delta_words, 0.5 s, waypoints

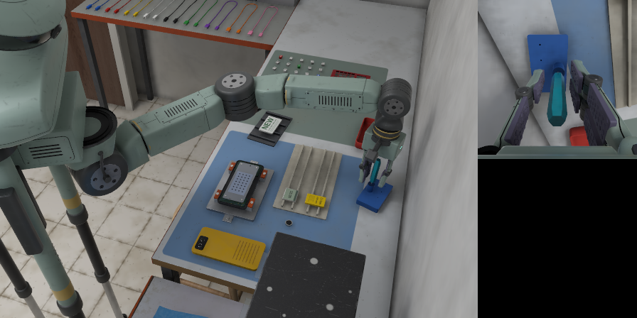R 339 856 838, 0 100 0, -81 0 59, 34. Base. Camera 926, -1 69 73, 100 1 0

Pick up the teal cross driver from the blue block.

R right 0 tipaway 0 close 34 B500500500
